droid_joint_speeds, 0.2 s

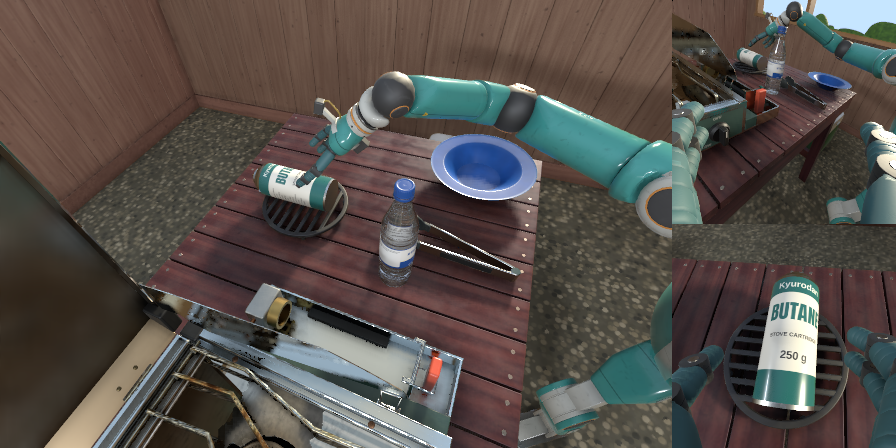R joints 38 89 13 91 -121 76 -51, 587 -614 145, 61 -35 -71, -51 -86 0, 104, tips 0 -61 146, 12 60 147, -12 60 147. L joints 57 51 5 106 -55 76 -127, 475 128 192, -4 -99 -14, -99 2 15, 126, tips 0 75 145, 12 -74 147, -12 -74 147. Torso joints 356. Camera 671 -32 624, -14 -63 -76, -96 28 -6

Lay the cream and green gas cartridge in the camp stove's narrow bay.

[0.44, -0.11, -0.53, -0.39, -0.08, -0.24, -0.18, 0.21, 0.000, -0.016, 0.000, 0.000, 0.014, 0.000, 0.000, 0.014, 0.000, 0.00, 0.00, 0.00, 0.00, 0.00, 0.00, 0.00, 0.00, 0.000, 0.000, 0.000, 0.000, 0.000, 0.000, 0.000, 0.000, 0.000, 0.000]
